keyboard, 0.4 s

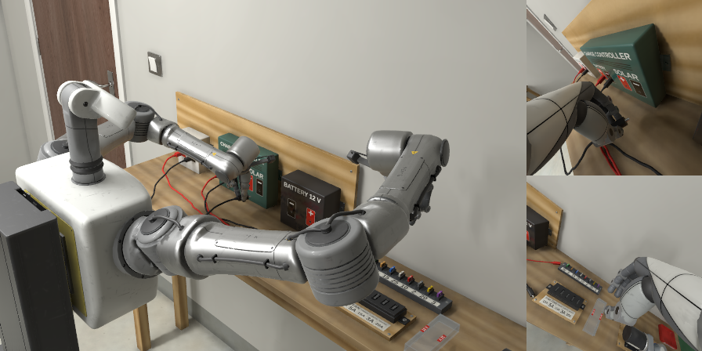R 309 660 1087, 0 100 0, 72 0 69, 25, tips 15 30 134, 26 71 135, 7 71 135, -11 44 71. L -59 912 1649, 7 100 2, 35 0 -94, 10, tips 16 -37 134, 25 -63 135, 7 -63 135, -11 -47 60. Base. Camera 1859, 0 45 89, 100 -1 0

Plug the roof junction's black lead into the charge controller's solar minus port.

L> a10 f2 w28 q7 x10
